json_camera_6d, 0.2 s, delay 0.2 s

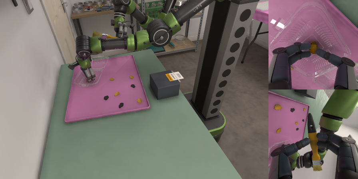R -67 -250 871, 11 88 -45, 34 -46 -82, 15, tips 0 -16 129, 12 16 130, -12 16 130. L -255 -59 965, 7 77 64, -61 -48 64, 11, tips 0 15 128, 12 -14 131, -12 -13 131. Base. Camera 1411, -7 -76 -64
{"right": {"position": [-0.067, -0.250, 0.871], "rotation": [0.933, 0.061, 0.355, 0.342, -0.464, -0.817], "gripper": 0.015, "thumb": [0.000, -0.016, 0.129], "index": [0.012, 0.016, 0.130], "middle": [-0.012, 0.016, 0.130]}, "left": {"position": [-0.255, -0.059, 0.965], "rotation": [-0.791, 0.435, -0.432, -0.608, -0.475, 0.636], "gripper": 0.011, "thumb": [0.000, 0.015, 0.128], "index": [0.012, -0.014, 0.131], "middle": [-0.012, -0.013, 0.131]}, "base": [0.000, 0.000, 0.000]}

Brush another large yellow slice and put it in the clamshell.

{"right": {"position": [-0.068, -0.250, 0.871], "rotation": [0.933, 0.062, 0.356, 0.342, -0.464, -0.817], "gripper": 0.000, "thumb": [0.000, -0.004, 0.122], "index": [0.012, 0.006, 0.125], "middle": [-0.012, 0.006, 0.124]}, "left": {"position": [-0.254, -0.058, 0.966], "rotation": [-0.791, 0.436, -0.430, -0.608, -0.473, 0.638], "gripper": 0.015, "thumb": [0.000, 0.018, 0.129], "index": [0.012, -0.016, 0.131], "middle": [-0.012, -0.015, 0.131]}, "base": [0.000, 0.000, 0.000]}
